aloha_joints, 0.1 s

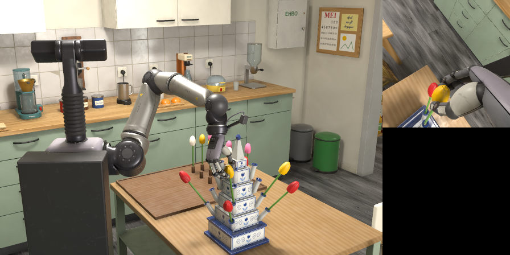R joints 141 12 -124 119 29 -67 93, -39 -470 330, 14 -49 -86, -64 62 -46, 24, tips 13 19 105, 20 55 105, 5 57 105, -8 35 51. Torso joints 823. Base. Camera -1265 -337 833, 96 -2 -28, -2 -100 -1
[2.461, 0.212, -2.163, 2.077, 0.506, -1.165, 1.626, 0.30, 0.013, 0.019, 0.105, 0.020, 0.055, 0.105, 0.005, 0.057, 0.105, -0.008, 0.035, 0.051, 0.823, 0.000, 0.000, 0.000]

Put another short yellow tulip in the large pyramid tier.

[2.443, 0.214, -2.114, 2.108, 0.537, -1.133, 1.641, 0.12, 0.014, 0.025, 0.104, 0.020, 0.053, 0.105, 0.005, 0.053, 0.104, -0.008, 0.035, 0.050, 0.823, 0.000, 0.000, 0.000]
